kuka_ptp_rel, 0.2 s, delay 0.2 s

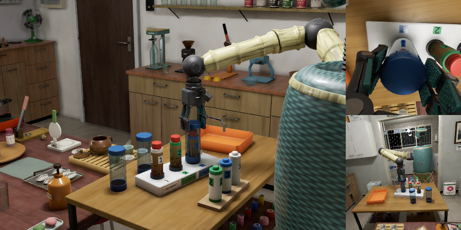R joints 115 37 64 104 107 75 -110, 733 -119 1086, 0 1 -100, 17 99 1, 60. Torso joints 711. Base. Camera -454 936 1616, 75 -60 -29, -63 -78 -1

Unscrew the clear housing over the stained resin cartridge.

PTP_REL {A1 -1.02, A2 0.18, A3 1.42, A4 -0.22, A5 -0.57, A6 1.13, A7 -18.45}
GRIP(50.2)
